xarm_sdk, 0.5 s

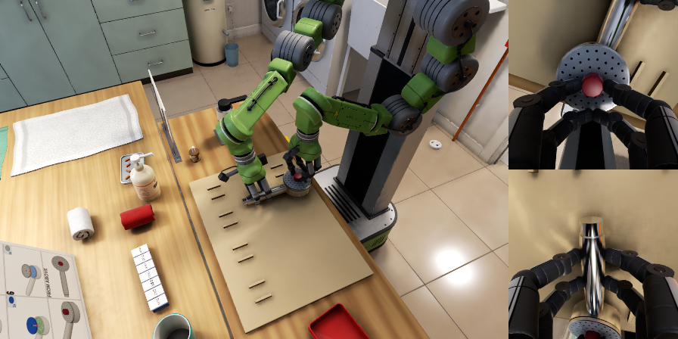R 534 142 31, -18 21 -96, -7 -98 -20, 21, tips 19 -19 146, 18 18 146, -18 18 146, -18 -17 146. L 392 146 63, 1 0 -100, 30 -95 1, 20, tips 18 17 147, 18 -19 147, -18 -6 142, -18 6 142. Camera 808 674 825, -29 -60 -75, -89 45 -2
right.set_servo_cartesian([534.5, 141.9, 30.5, -168.5, 10.9, -2.2])
right.set_gripper_position(142)
right.move_thumb(19.0, -18.7, 146.1)
right.move_index(18.4, 18.5, 145.5)
right.move_middle(-18.4, 17.7, 145.9)
right.move_ring(-18.4, -17.3, 145.9)
left.set_servo_cartesian([392.3, 145.6, 62.5, 179.7, -0.4, 17.4])
left.set_gripper_position(134)
left.move_thumb(18.3, 16.7, 146.7)
left.move_index(18.4, -19.2, 146.7)
left.move_middle(-18.4, -5.9, 142.4)
left.move_ring(-18.4, 5.6, 142.1)

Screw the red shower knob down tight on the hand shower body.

right.set_servo_cartesian([534.9, 142.0, 30.7, -168.5, 10.8, -2.2])
right.set_gripper_position(43)
right.move_thumb(18.0, 3.3, 136.1)
right.move_index(17.4, -14.8, 126.5)
right.move_middle(-17.4, -14.3, 128.9)
right.move_ring(-17.4, 13.7, 129.9)
left.set_servo_cartesian([392.0, 145.9, 62.7, 179.7, -0.2, 17.6])
left.set_gripper_position(198)
left.move_thumb(18.3, 23.2, 146.7)
left.move_index(18.4, -24.8, 147.0)
left.move_middle(-18.4, -14.8, 144.0)
left.move_ring(-18.4, 14.6, 143.7)
